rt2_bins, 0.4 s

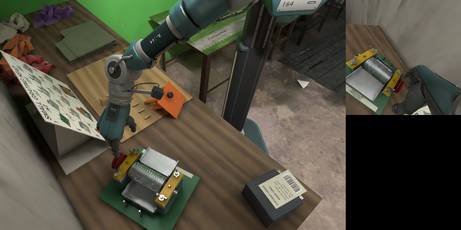R 435 -558 968, -11 6 -99, 86 -50 -12, 52, tips 15 1 124, 15 93 126, 6 43 74, -10 40 66, -22 39 59. Base. Camera 837 -440 1556, -64 4 -77, 8 100 -2

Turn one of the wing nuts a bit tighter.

0 139 123 135 126 124 159 182 128 141 128 128 119 128 128 128 128 128 128 128 128 128 128 128 128 128
